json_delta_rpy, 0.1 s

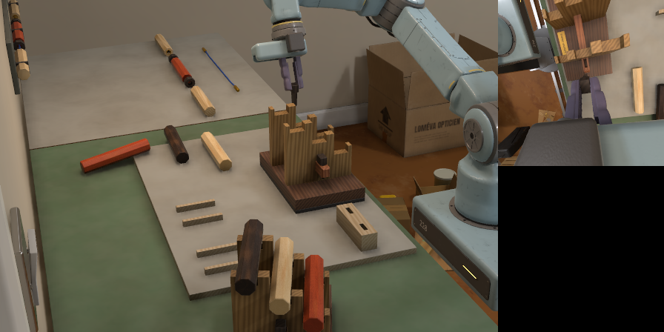R 402 -205 189, 0 45 -90, 100 0 0, 13. Camera 906 1202 751, -24 -86 -45, -96 29 -4

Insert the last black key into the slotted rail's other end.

{"arm": {"position": {"x": 1.3, "y": 5.7, "z": -14.7}, "grip": 0.00}}
